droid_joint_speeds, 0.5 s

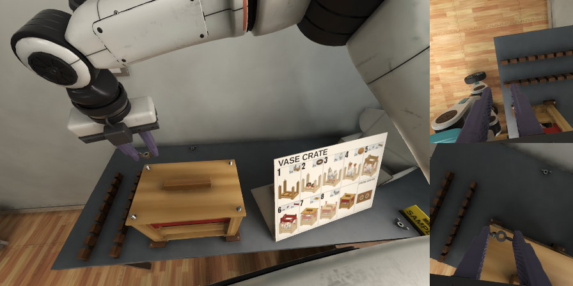R joints 123 -8 -106 83 111 -74 79, 430 113 284, 24 2 -97, 11 -99 1, 37. L joints 137 86 -104 129 -66 113 -50, 280 360 328, 0 0 -100, 99 -14 0, 30. Torso joints 390. Base. Head -12 46. Camera 148 -17 580, 68 -15 -72, -21 -98 0

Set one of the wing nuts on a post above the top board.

[-0.04, -0.06, -0.04, 0.02, -0.03, 0.08, 0.06, 0.79, 0.00, 0.00, 0.00, 0.00, 0.00, 0.00, 0.00, 0.77, 0.000, 0.000, 0.000, 0.000, 0.00, 0.00]
